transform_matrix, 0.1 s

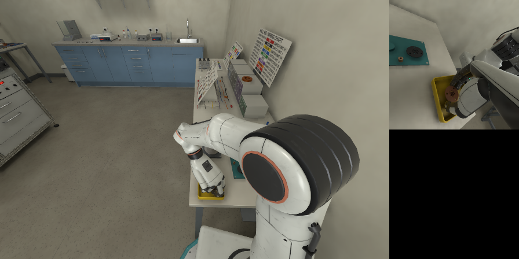R 350 176 25, 1 0 -100, -55 -83 -1, 48, tips 21 31 177, 33 100 178, 9 100 178, -14 60 79, -31 60 72. Camera 22 176 682, 72 17 -68, 23 -97 0
matrix: 0.834 -0.552 0.007 0.350 -0.552 -0.834 0.004 0.176 0.004 -0.007 -1.000 0.025; gripper: 0.048; thumb: 0.021 0.031 0.177; index: 0.033 0.100 0.178; middle: 0.009 0.100 0.178; ring: -0.014 0.060 0.079; little: -0.031 0.060 0.072

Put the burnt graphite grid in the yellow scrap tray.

matrix: 0.834 -0.552 0.007 0.350 -0.552 -0.834 0.006 0.176 0.003 -0.009 -1.000 0.025; gripper: 0.033; thumb: 0.022 0.037 0.176; index: 0.033 0.096 0.177; middle: 0.009 0.097 0.177; ring: -0.015 0.060 0.079
